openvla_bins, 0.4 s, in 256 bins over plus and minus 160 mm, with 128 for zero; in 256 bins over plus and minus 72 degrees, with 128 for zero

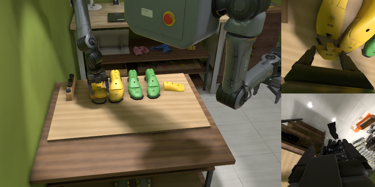R 607 13 1293, 1 83 55, 73 37 -57, 94. L -226 -13 1471, 5 81 58, 97 -18 17, 79. Base. Camera 892, -1 -83 -55

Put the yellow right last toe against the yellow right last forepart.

128 128 128 128 128 128 255 118 129 145 126 136 138 186 128 128 128
